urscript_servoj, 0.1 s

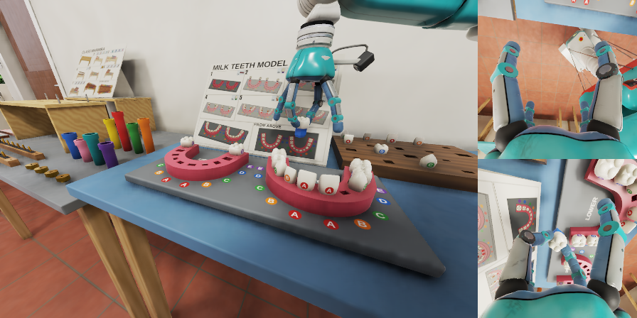R joints 65 79 -47 120 97 -97 -36, 396 -325 916, 0 1 -100, -4 100 1, 18, tips 0 -16 123, 76 0 122, 0 15 123, -75 0 122. L joints 118 48 -73 98 -59 98 -12, 391 90 1091, 0 0 -100, 0 -100 0, 126, tips 0 73 123, 73 0 123, 0 -73 123, -73 0 123. Torso joints 348. Base. Head -29 23. Camera 160 -45 974, 81 -44 -39, -48 -88 0
servoj([1.1357, 1.3784, -0.8281, 2.0985, 1.6941, -1.6875, -0.6246]) # right
rq_move(218) # right
set_thumb([0.000, -0.016, 0.123]) # right
set_index([0.076, 0.000, 0.122]) # right
set_middle([0.000, 0.015, 0.123]) # right
set_ring([-0.075, 0.000, 0.122]) # right
servoj([2.0607, 0.8405, -1.2702, 1.7082, -1.0298, 1.7113, -0.2010]) # left
rq_move(0) # left
set_thumb([0.000, 0.073, 0.123]) # left
set_index([0.073, 0.000, 0.123]) # left
set_middle([0.000, -0.073, 0.123]) # left
set_ring([-0.073, 0.000, 0.123]) # left
set_torso([0.348])
set_base([0.000, 0.000, 0.0000])
set_head([-0.4982, 0.4013])

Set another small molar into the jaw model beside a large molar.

servoj([1.2284, 1.1923, -0.8817, 1.9949, 1.6424, -1.7394, -0.4084]) # right
rq_move(248) # right
set_thumb([0.000, -0.006, 0.117]) # right
set_middle([0.000, 0.000, 0.115]) # right
set_base([0.000, 0.000, -0.0001])
